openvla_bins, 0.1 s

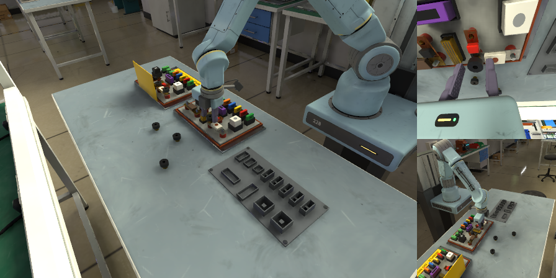R 17 -67 796, 6 75 65, 67 45 -59, 41. Base. Camera 533, -6 -76 -65

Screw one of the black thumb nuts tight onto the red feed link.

129 126 130 126 95 100 145 128 128 128
